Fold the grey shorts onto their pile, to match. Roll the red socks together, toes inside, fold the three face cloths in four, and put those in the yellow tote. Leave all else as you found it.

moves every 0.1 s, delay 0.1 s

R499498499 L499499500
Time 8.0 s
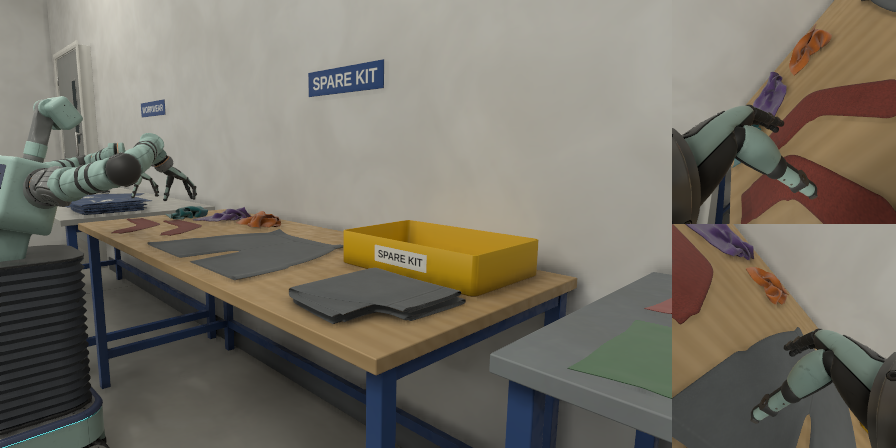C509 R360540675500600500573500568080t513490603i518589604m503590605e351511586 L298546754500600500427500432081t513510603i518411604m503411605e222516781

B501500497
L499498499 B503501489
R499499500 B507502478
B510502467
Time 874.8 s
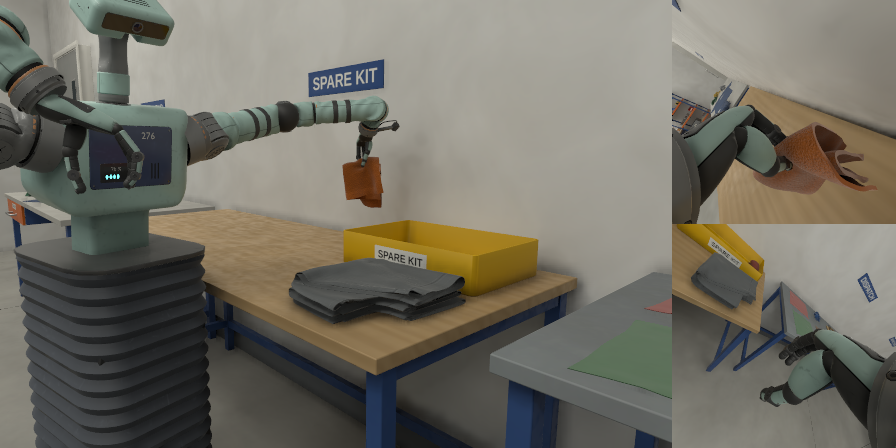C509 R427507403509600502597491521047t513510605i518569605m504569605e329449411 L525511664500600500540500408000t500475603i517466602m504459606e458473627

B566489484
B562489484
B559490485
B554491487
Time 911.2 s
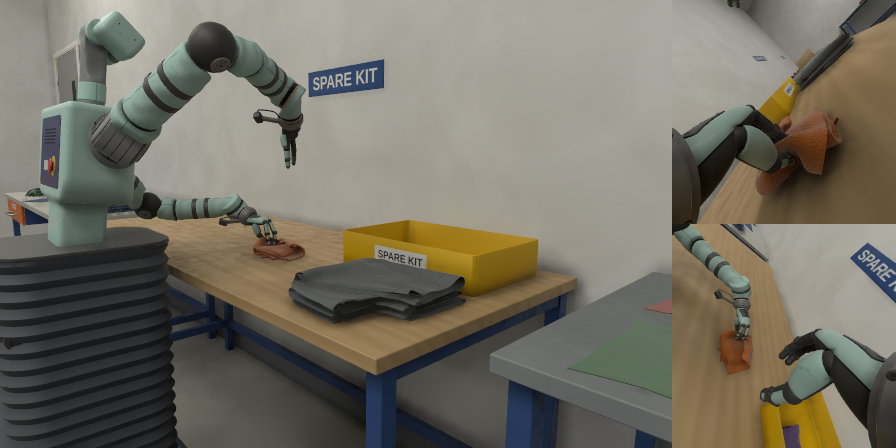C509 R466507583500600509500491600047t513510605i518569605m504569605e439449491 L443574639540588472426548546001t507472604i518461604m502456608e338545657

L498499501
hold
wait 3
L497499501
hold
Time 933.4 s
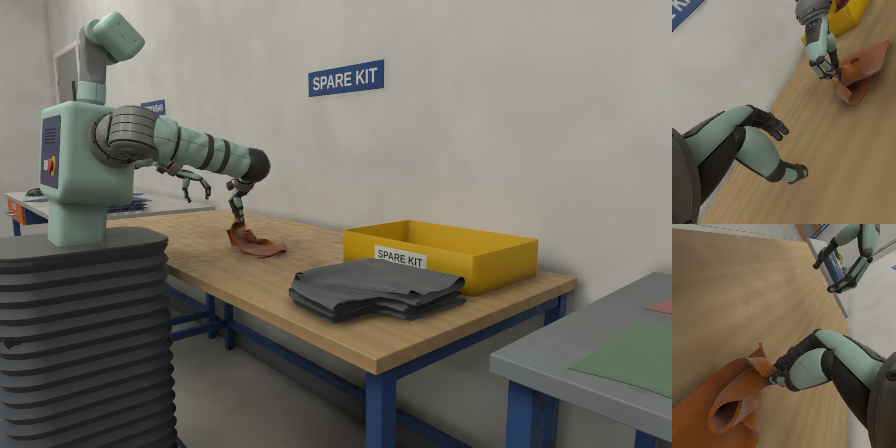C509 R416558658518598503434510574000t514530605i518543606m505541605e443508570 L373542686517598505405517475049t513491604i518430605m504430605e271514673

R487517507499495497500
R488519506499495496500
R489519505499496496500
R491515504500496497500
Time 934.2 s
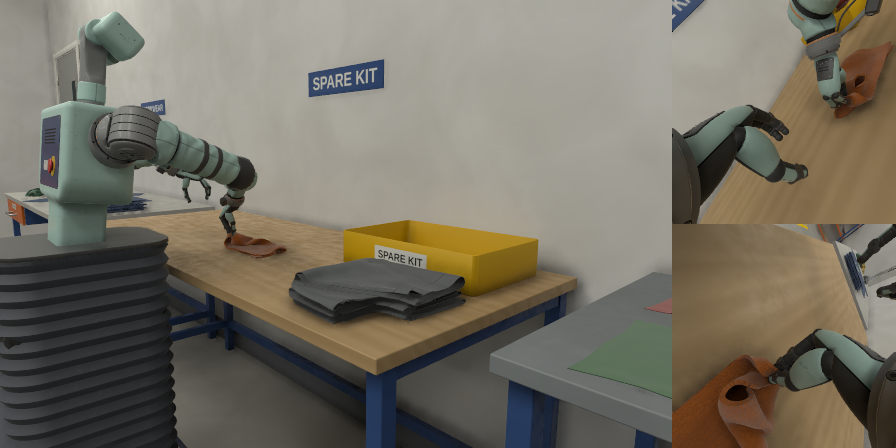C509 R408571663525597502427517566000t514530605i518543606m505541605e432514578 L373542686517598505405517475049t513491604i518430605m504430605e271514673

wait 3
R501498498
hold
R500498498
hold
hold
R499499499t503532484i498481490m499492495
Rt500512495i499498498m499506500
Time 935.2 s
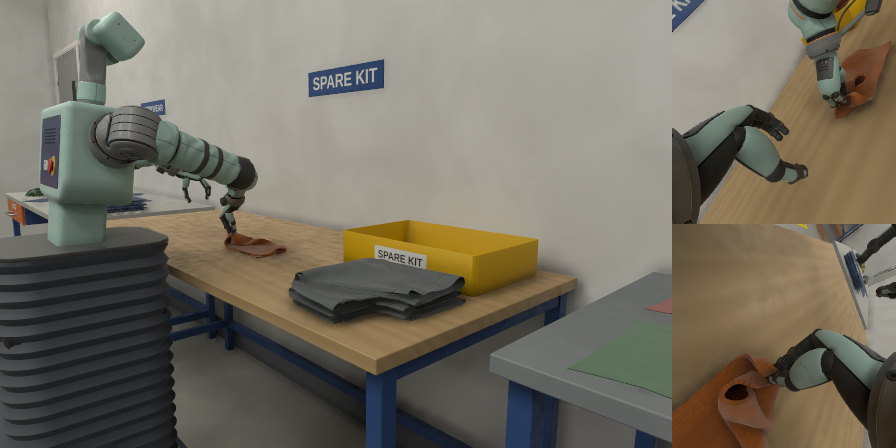C509 R408571663525597502427517566000t514530605i518543606m505541605e432514578 L373542686517598505405518475049t513491604i518430605m504430605e271514673

R499499499t499488499i500518500m499522500
R499499500t499479499i500522500m500526500
R498500500t499475499i500525498m501522499
Rt499485500i500514499m501511500
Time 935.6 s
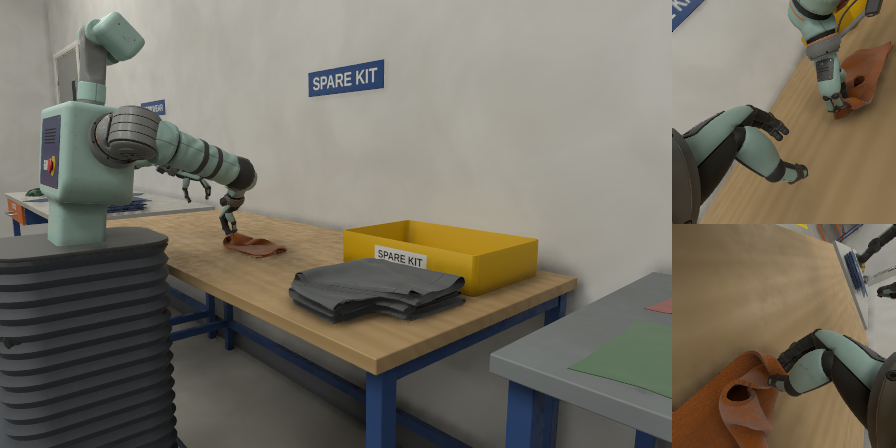C509 R408571663525597502427517566012t513528604i517552606m503554605e432514578 L373542686517598505405517475049t513491604i518430605m504430605e271514673

R499499499t500495500i500505499
R499499499
R498499499m500499500
R498499499
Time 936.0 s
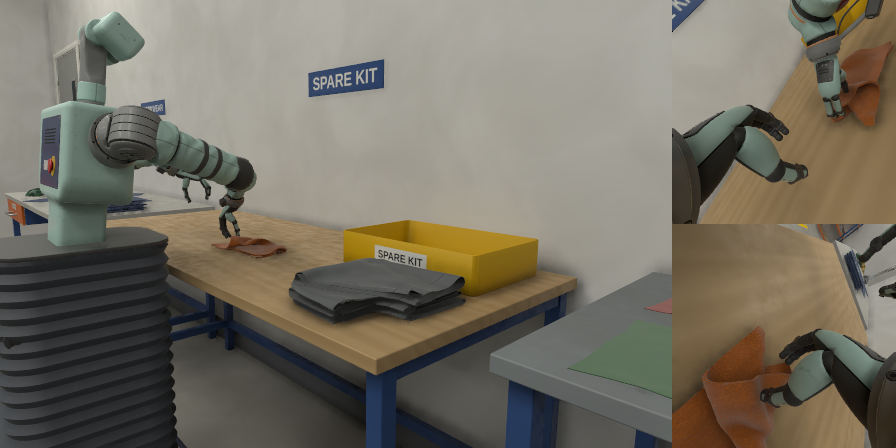C509 R408571664525597502427517566048t513509604i518570605m504570605e431514579 L373542686517598505405517475049t513491604i518430605m504430605e271514673

R499499500
R499500500
hold
R499499499
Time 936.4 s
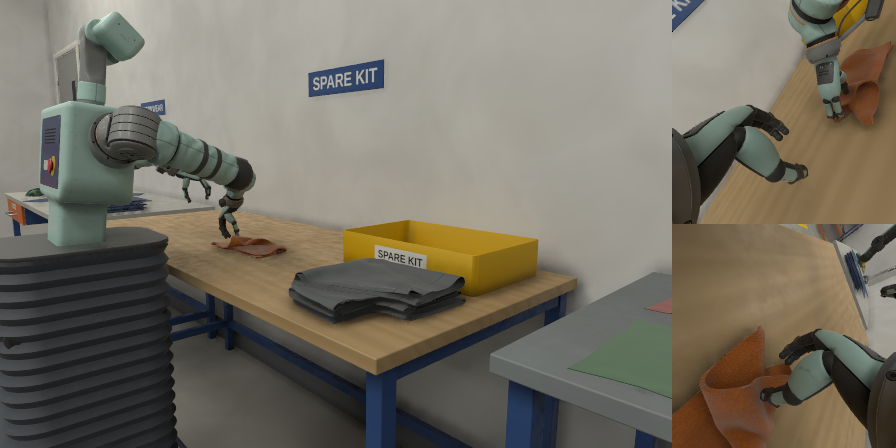C509 R407572664525597502427517566047t513509604i518569605m504569605e430514579 L373542686517598505405517475049t513491604i518430605m504430605e271514673

R499499499
R499499500
R499499500
R498499499
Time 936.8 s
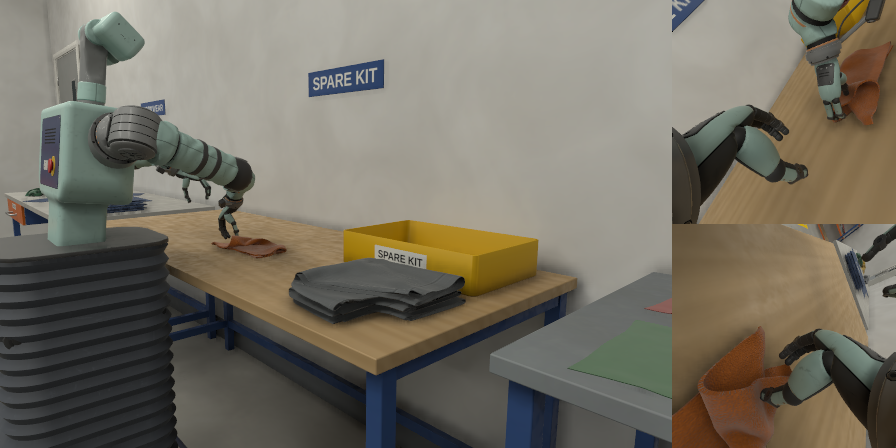C509 R407572664525597502427517566047t513509604i518569605m504569605e430514579 L373542686517598505405517475049t513491604i518430605m504430605e271514673

R498500499
hold
hold
hold
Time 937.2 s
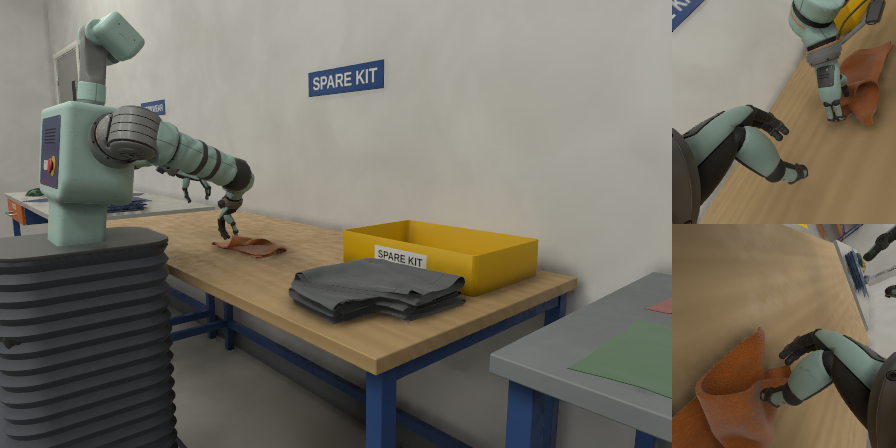C509 R406573665525597502427517566047t513509604i518569605m504569605e429515580 L373542686517598505405517475049t513491604i518430605m504430605e271514673

R499493500
R498487501501501501500
R497480502501502502500
R497476502501503503500
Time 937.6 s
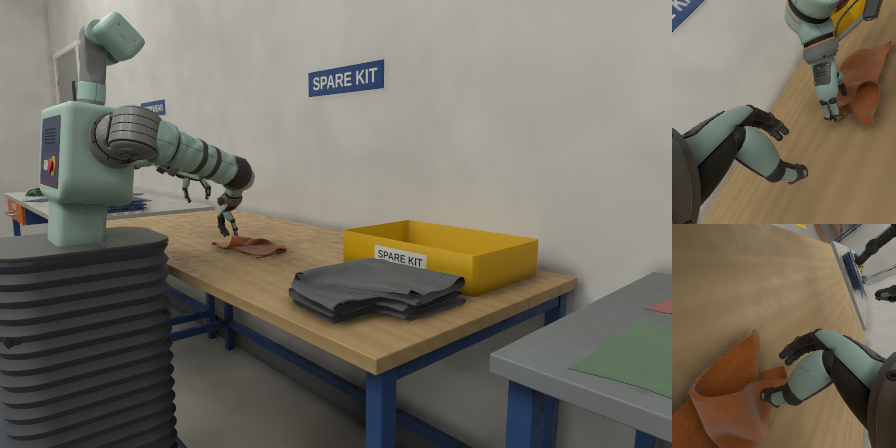C509 R406570666524597503428516567047t513509604i518569605m504569605e430513580 L373542686517598505405518475049t513491604i518430605m504430605e271514673

R499476500501503503500e505487501
R500478499501503502500
R501480497502506503500
R503481494503510504500 L500499498
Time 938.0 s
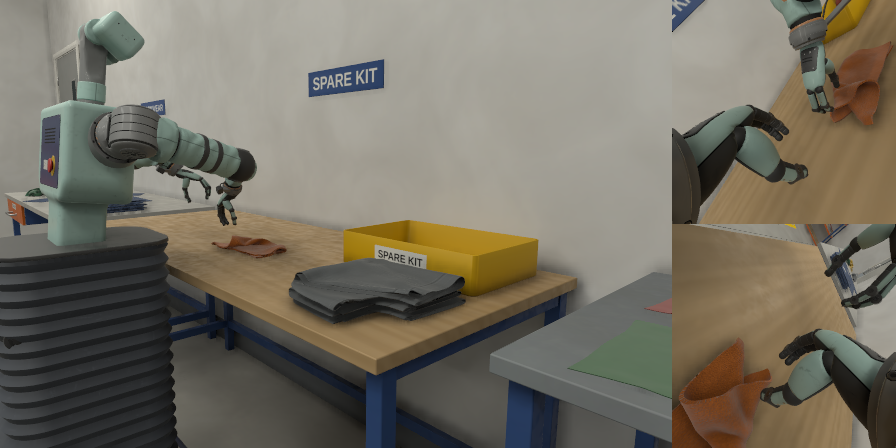C509 R405560666520598503431512571047t513509604i518569605m504569605e432508580 L373542686517598505405518475049t513491604i518430605m504430605e271514673

R506482489503512504500 L501499497
R510482483503513505500 L502498496
R513483478503513505500 L503498495
R516484474503513505500 L504499494
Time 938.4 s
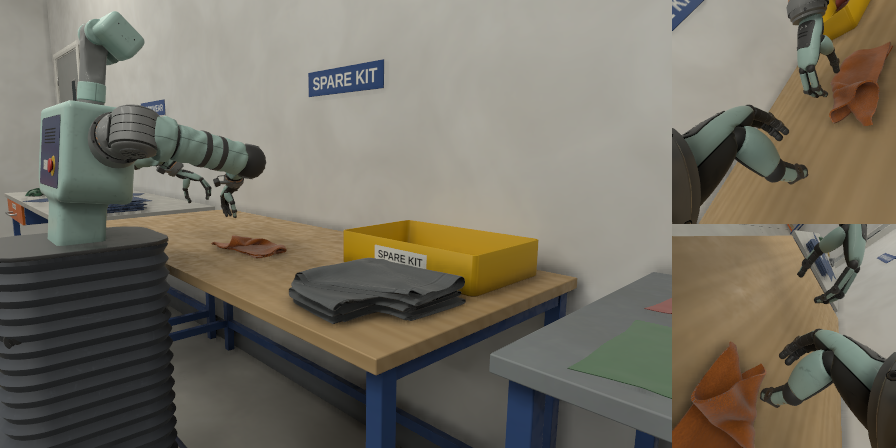C509 R408553661515599505445504583047t513509604i518569605m504569605e440505574 L374542685517598505405517475049t513491604i518430605m504430605e271514673

R518485471503514505500 L504499493
R519486469503514505500 L504499493
R519488468503513504500 L504500494
R519490468503513504500 L505500493499500500500
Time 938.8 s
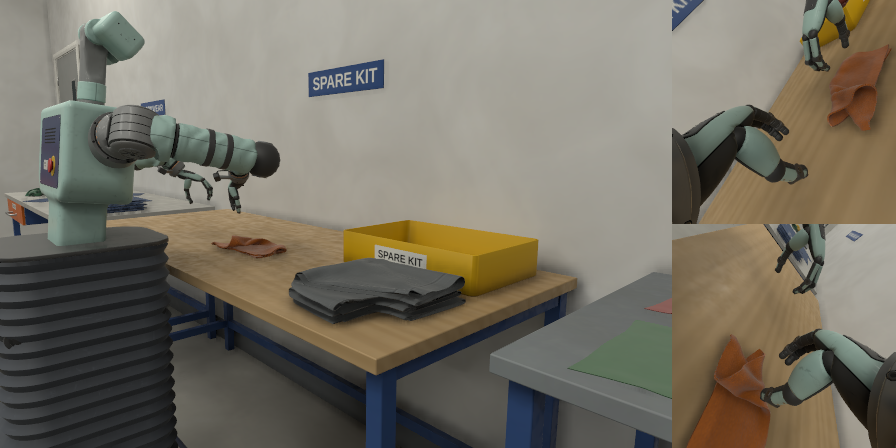C509 R416547649509599508463496593047t513509604i518569605m504569605e451504560 L376542683517598505405518475049t513491604i518430605m504430605e273515674

R519493469503513505500 L505500493
R517495471503513504500 L504500493
R515497472503514503500 L505500492
R514498474502514502500 L505499492
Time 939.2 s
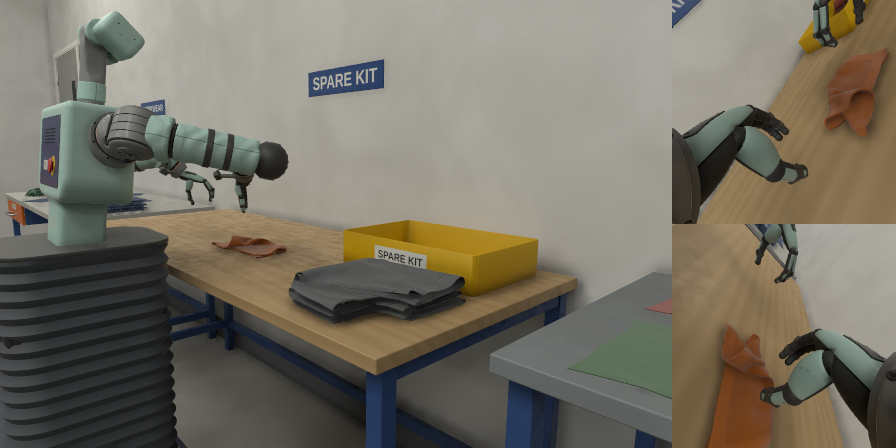C509 R424544636505599512483489598047t513509604i518569605m504569605e458504544 L378543680517599504405517475049t513491604i518430605m504430605e275517674

R513500475501514501500 L505500492
R512500474501515501500 L506501491
R512500474502515501500 L507501491
R512501474502514501500 L507501490
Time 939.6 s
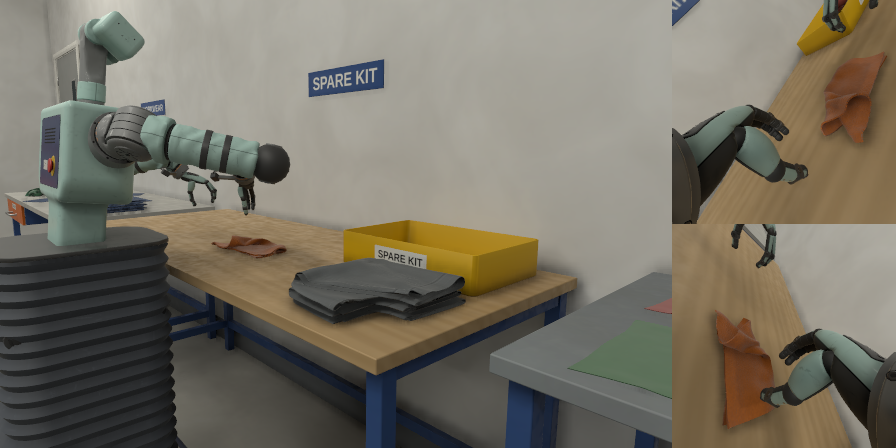C509 R430544625505599513506486599047t513509604i518569605m504569605e460505532 L381544677517599504405517475049t513491604i518430605m504430605e278519675

R512502474501514501500 L507501490
R512503474501514501500 L507502489
R511504474502515501500 L507502489
R510504475502514501500 L507502489
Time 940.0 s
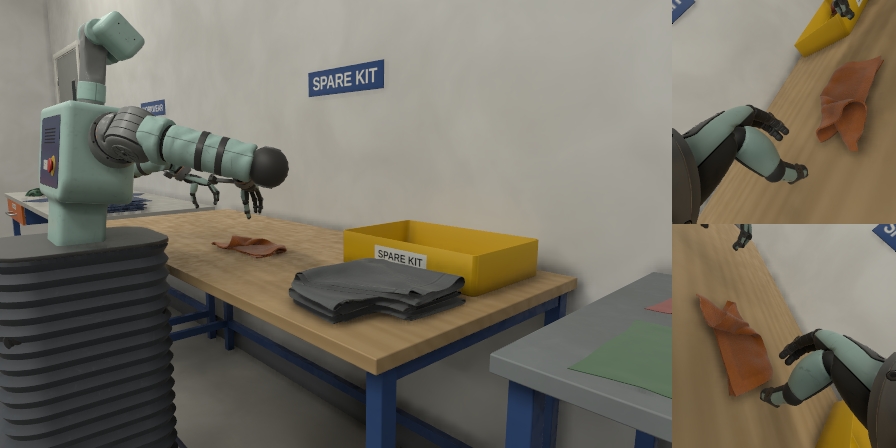C509 R435546614506599515527484595047t513509604i518569605m504569605e461507520 L384546673517599504405517475049t513491604i518430605m504430605e282522676

R508504479501511501500 L506502491
R506503485500508501500 L505501493
R503501492
R500500497500501500500
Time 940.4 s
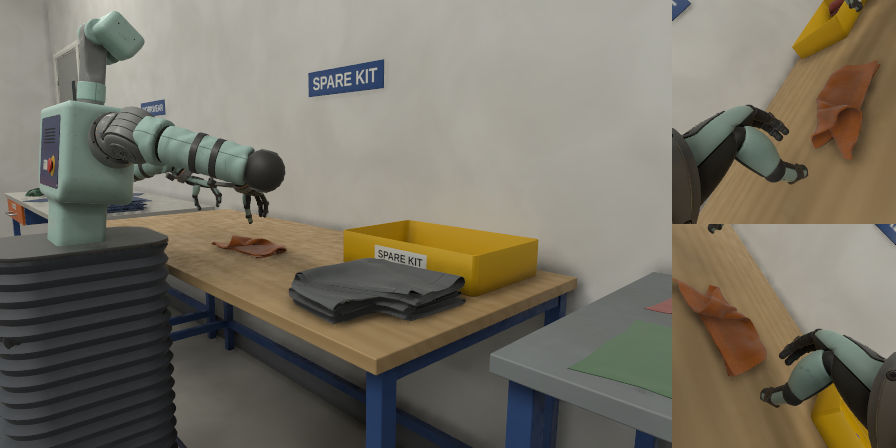C509 R439548607507599516542483589047t513509604i518569605m504569605e460509512 L387547669517599504405517475049t513491604i518430605m504430605e286525676

hold
hold
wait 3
R499499500
hold
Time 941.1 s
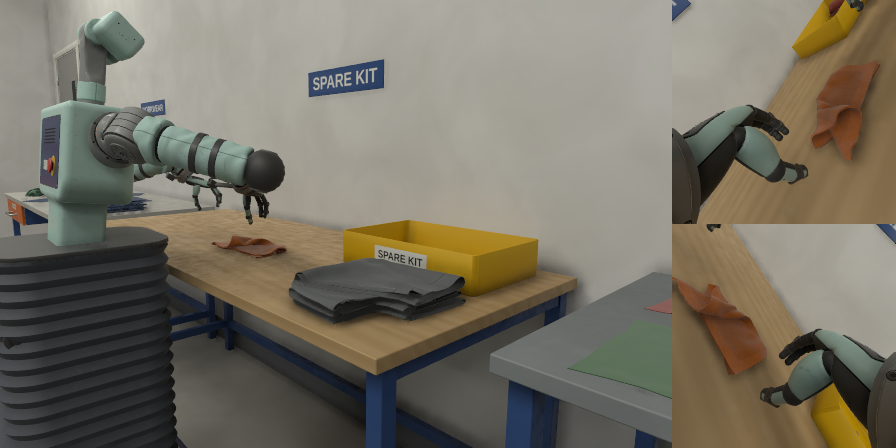C509 R439548606507599516542483589047t513509604i518569605m504569605e459509512 L387547670517598504405517475049t513491604i518430605m504430605e286525676

hold
hold
L500502497500503498500t500498500
L500506496500505496500t500489500i500506500m500503500
L499509495500507494500t500497500i500502500m500502500
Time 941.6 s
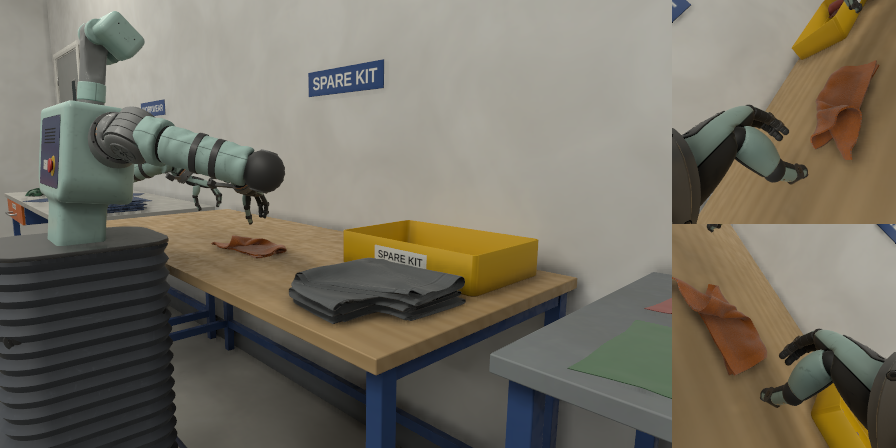C509 R439548607507599516542483589047t513509604i518569605m504569605e459509512 L387547669518598504405518477048t513491604i518430605m504430605e286525675

L499512493500510492500t500493500i500505500m500503500
L499513493499511491500t500502500i500501500m500502500
L499513495499511491500e488509489
L500513495499511491500
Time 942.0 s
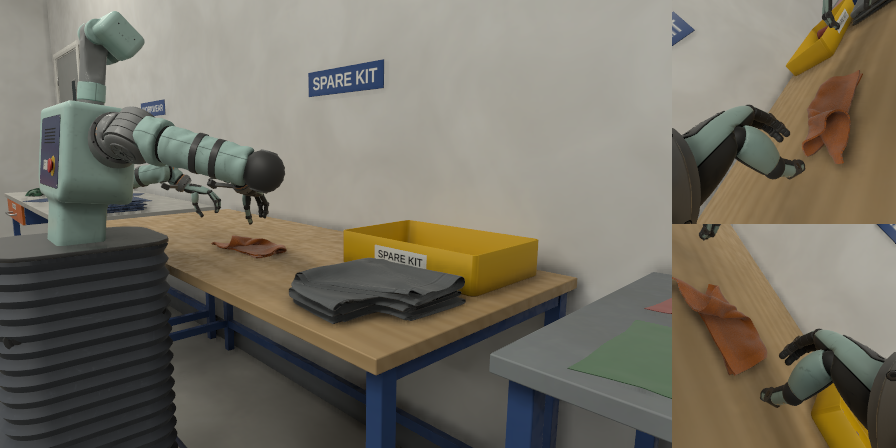C509 R439548607507599516542483589047t513509604i518569605m504569605e459509512 L387553667529596500405529489038t513485604i518435605m504433605e280529670

L500513495499511492500
L500512495500511492500
L500512495500511491500
L501512496499511491500
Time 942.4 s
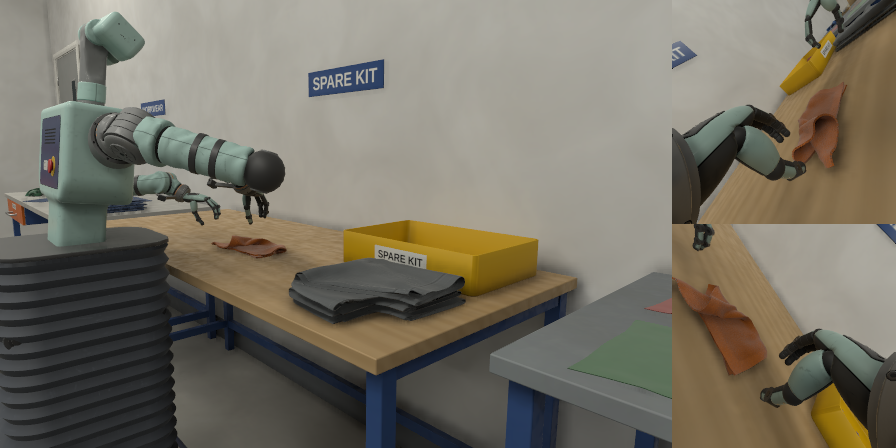C509 R439548607507599516542483589047t513509604i518569605m504569605e460509512 L388559665540591493409540505040t513487604i518435605m504434605e276530668

L501512496499511491500
L501511497500511491500
L501511497500511492500
L501510497500511491500
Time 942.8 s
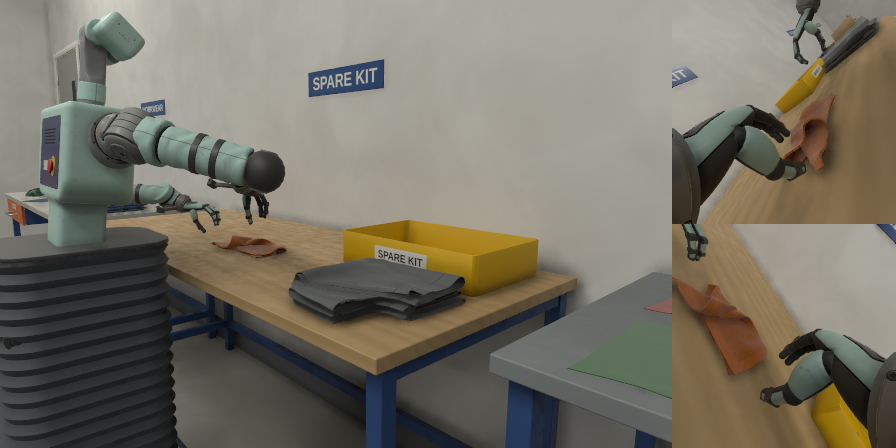C509 R439548607507599516542483589047t513509604i518569605m504569605e460509512 L389565663550585484417552519040t513487604i518435605m504434605e276531667

L501510497500510491500
L502511497499506493500
L502511497499502496500
L502511498499501497500
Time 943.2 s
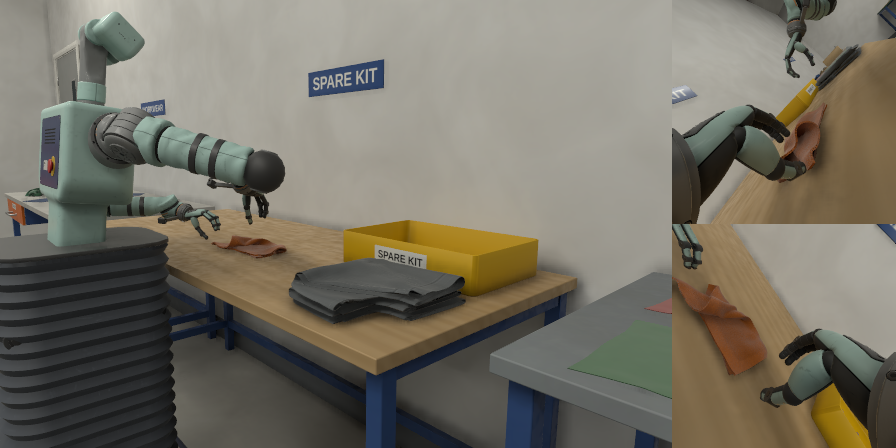C509 R439548607507599516542483589047t513509604i518569605m504569605e460509512 L390570662558578476427562529040t513487604i518435605m504434605e280543659

L502510498499500497500
L503507498499500497500
L503503498499500498500
L505500497
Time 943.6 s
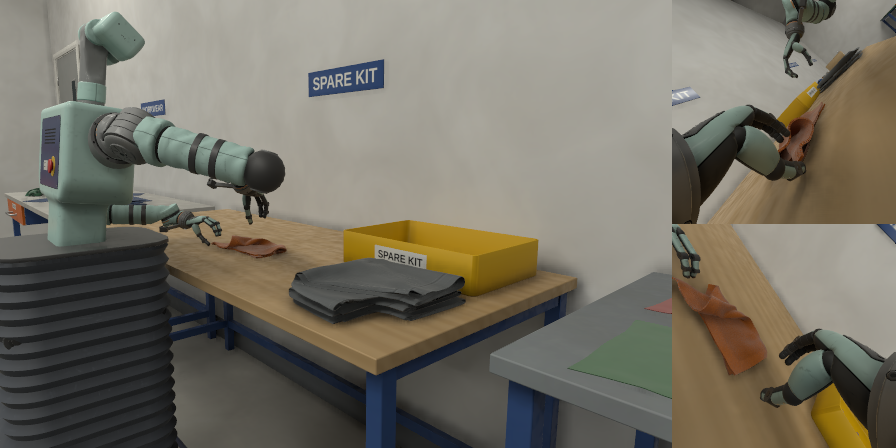C509 R439548607507599516542483589047t513509604i518569605m504569605e460509512 L391574661561575475431566529040t513487604i518435605m504434605e282548655

L506499496
L508499496
L509498495
L510498495
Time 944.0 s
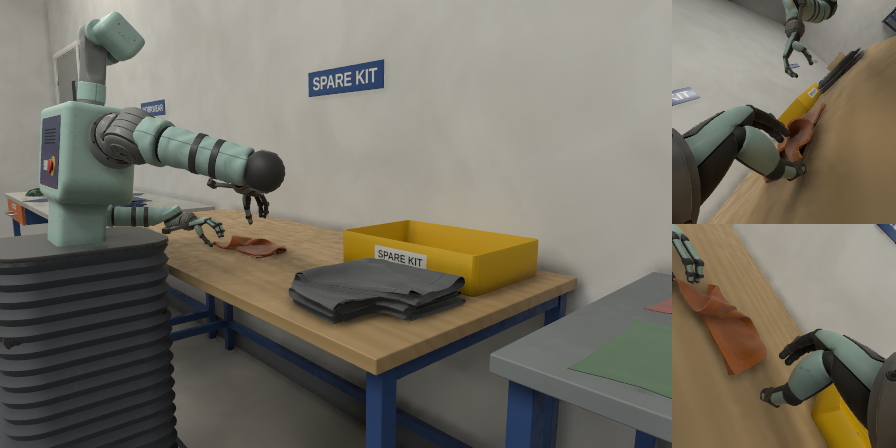C509 R439548607507599516542483589047t513509604i518569605m504569605e460509512 L394575660562574474431567528040t513487604i518435605m504434605e285549655

L511498494
L509499495
L506498497
L503498498
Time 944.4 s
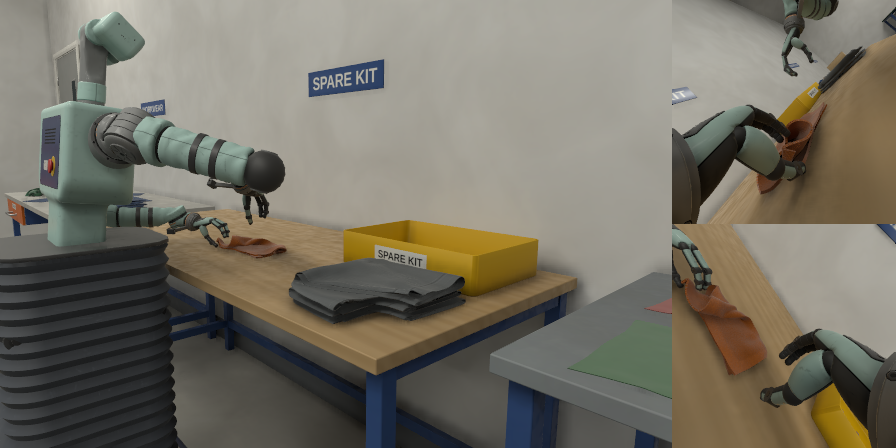C509 R439548607507599516542483589047t513509604i518569605m504569605e460509512 L399575658562574474431567528040t513487604i518435605m504434605e288550655

hold
hold
hold
L499499499501500501500t500497500i500503500m500503500
L499500500501500502500t500495500i500505500m500505500
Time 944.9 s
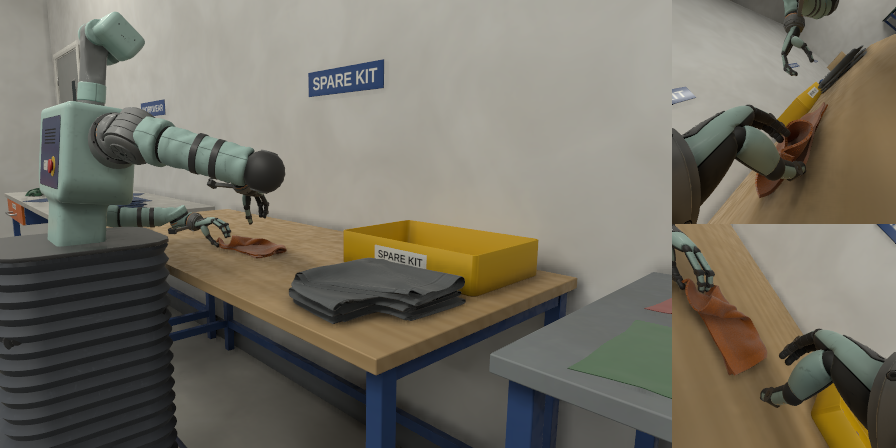C509 R439548607507599516542483589047t513509604i518569605m504569605e460509512 L400575658562574474431567528040t513487604i518435605m504434605e289550655

L498500500501500502500i500505500m500505500
L498499500501500502500t500496500i500505500m500505500
L498499500501500503500t500496500i500506500m500505500
L499499500501500503500t500496500i500506500m500505500
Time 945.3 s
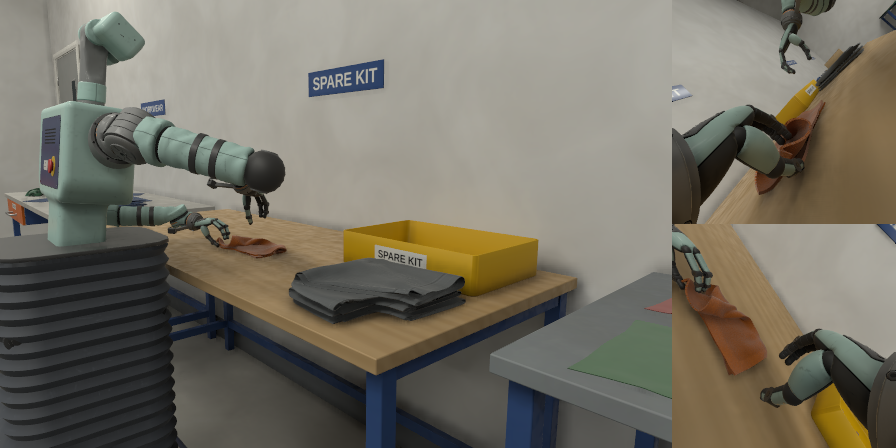C509 R439548607507599516542483589047t513509604i518569605m504569605e460509512 L399575658559577475429564529031t513483604i518440605m504439605e289549657

L499500500501500502500t500496500i500506500m500505500
L498500499502500502500t500496500i500506500m500505500
L498499499502500503500t500495500i500506500m500505500
L498499500501500503500t500495500i500506500m500505500
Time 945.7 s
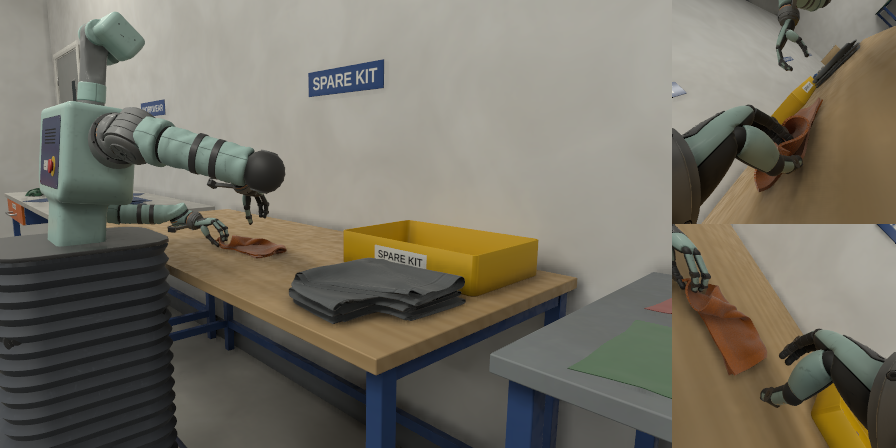C509 R439548607507599516542483589047t513509604i518569605m504569605e460509512 L399576658556579477426561530020t513478605i518447606m504445605e288547659

L498500500501500502500t500495500i500506500m500505500
L499500500501500502500t500495500i500506500m500505500
L499499500501500503500t500495500i500507499m500505500
L498499500501500503500t500495500i500507499m500505500
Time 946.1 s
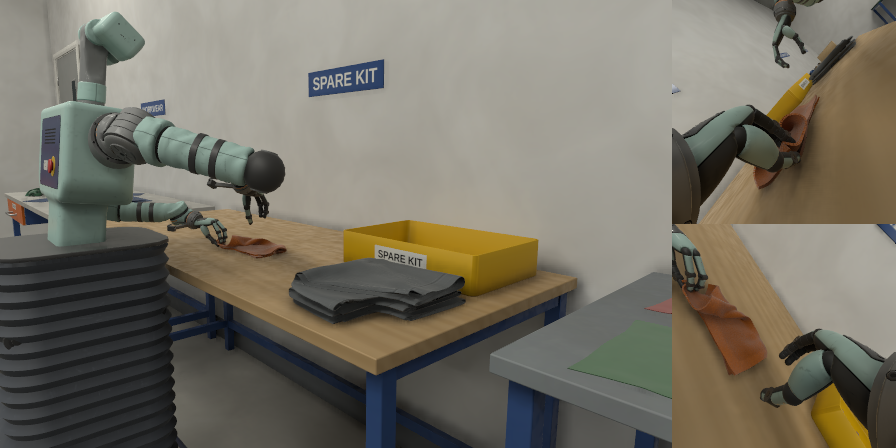C509 R439548607507599516542483589047t513509604i518569605m504569605e460509512 L398576659553582478424557531008t513473605i518454606m504451605e288545661

L498500500501500502500t499494500i500507498m500506500
L498500499501500502500t499494499m500506499
L498499499501500503500t500496499i500503499m500506499
L498499500501500503500t500490497i499506498m500503498
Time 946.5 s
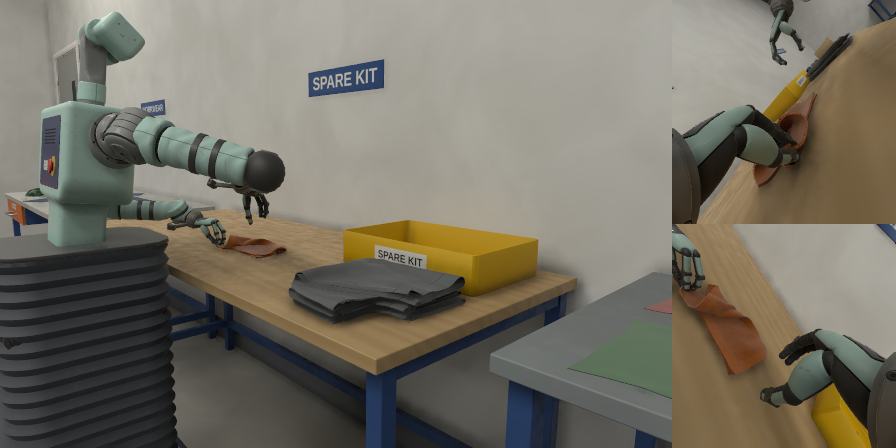C509 R439548607507599516542483589047t513509604i518569605m504569605e460509512 L397577659550584480422554532001t513471606i518458606m504457606e288543662

L499500500501500502500t502477491i497514493m500506496
L499500500501500502500t504466484i496521489m501510494
Lt504464480i496523486m501511493
Li495523487m502511494
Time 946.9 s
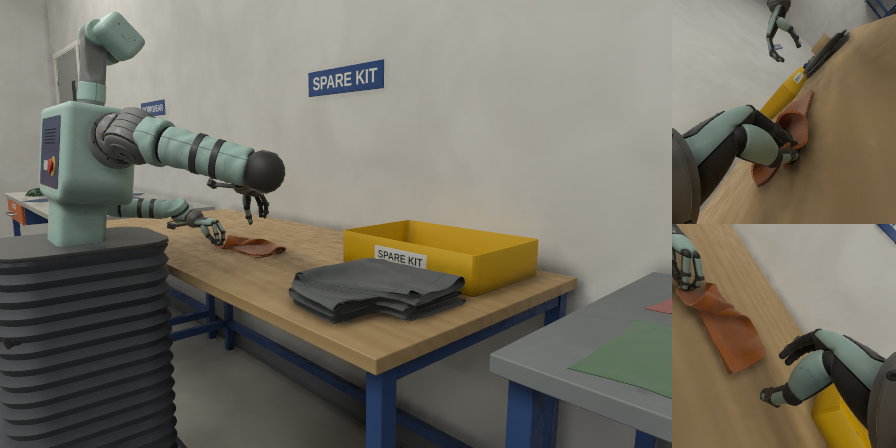C509 R439548607507599516542483589047t513509604i518569605m504569605e460509512 L397577659547586481420550532000t513469605i520459605m502458605e288542664

Lt505465481
Li496524486
L499498499e501496503
L499496499501499501500e500493505
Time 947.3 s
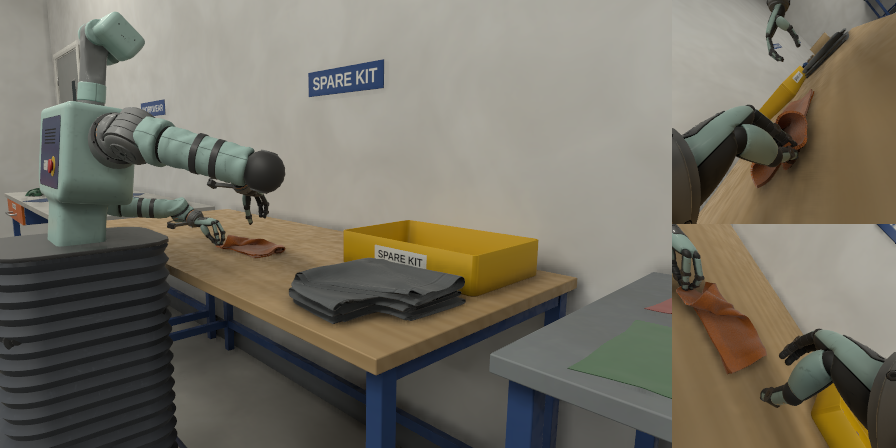C509 R439548607507599516542483589047t513509604i518569605m504569605e460509512 L397577659546587481420550532000t513468605i518459605m503459605e288541664

L499493499501496502500e498492506
L499489500500494502500e496489509
L498485500500492502500e495485511
L499483499501492503500e496486510
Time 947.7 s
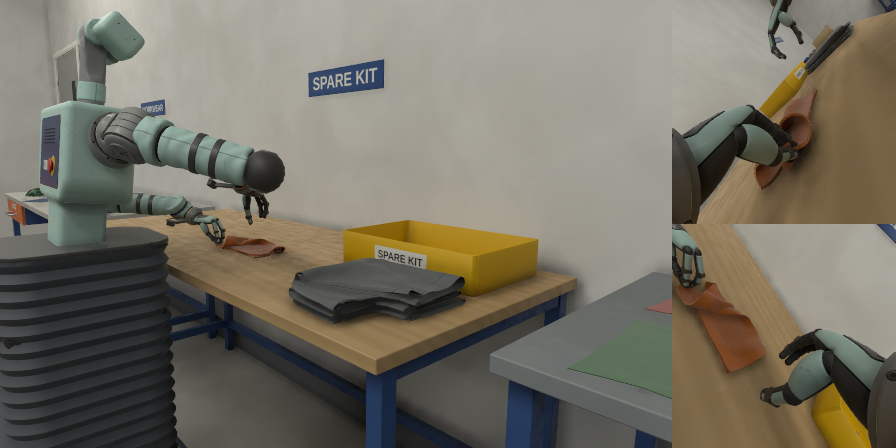C509 R439548607507599516542483589047t513509604i518569605m504569605e460509512 L397575659545588484417548528000t513468605i518459605m503459605e287537667

L499482499501492503500
L499482499501492503500
L500482498500491503500
L500481498500491503500
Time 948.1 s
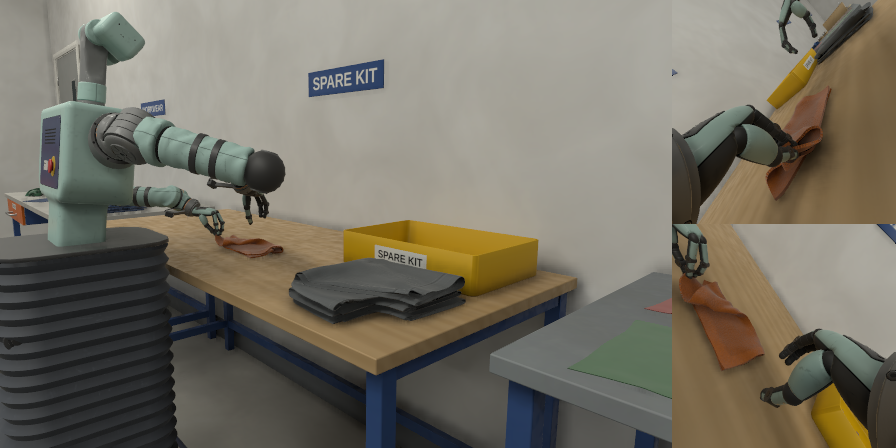C509 R439548607507599516542483589047t513509604i518569605m504569605e460509512 L396568660543590491412544519000t512468605i518459605m503459605e285533670

L500481499501491503500
L501481498500490504500
L502480498500488504500
L503479498500487505500
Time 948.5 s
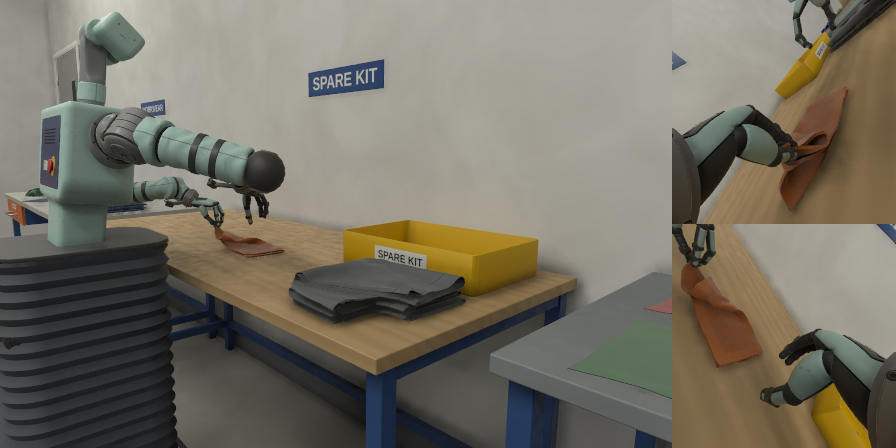C509 R439548607507599516542483589047t513509604i518569605m504569605e460509512 L396561660539592497408539506000t512468605i518459605m503459605e285536668

L504478497499487505500
L505477496499487505500
L506477496500487505500
L507477496500488505500
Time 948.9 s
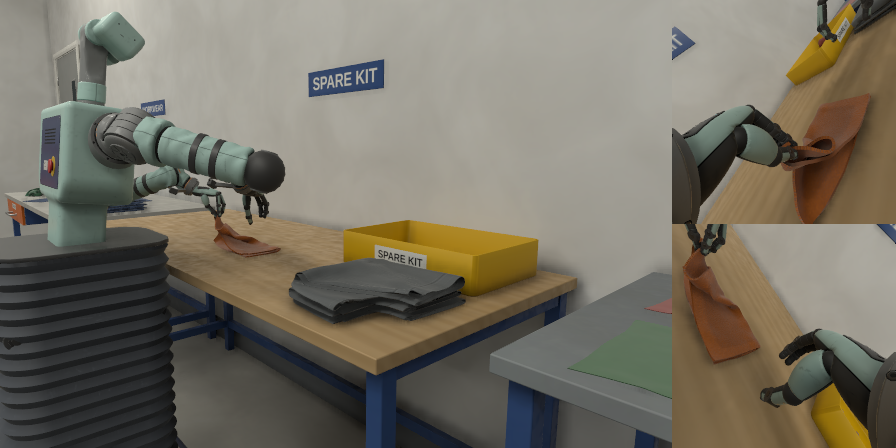C509 R439548607507599516542483589047t513509604i518569605m504569605e460509512 L398552659532595503406532487000t512468605i518459605m503458605e293540668

L507476496499488505500t505466481
L506480496500490504500
L504485497500493503500
L502491498500496502500
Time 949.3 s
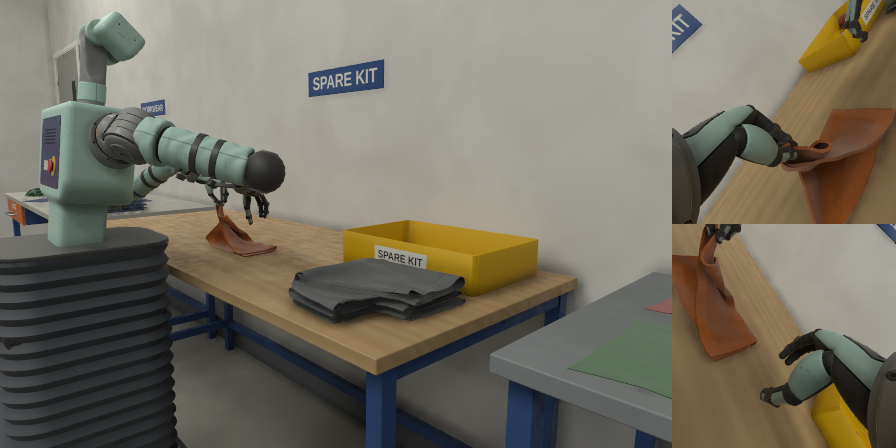C509 R439548607507599516542483589047t513509604i518569605m504569605e460509512 L401543658525597507408526470000t512468605i518459605m503458605e306538671

hold
hold
hold
hold
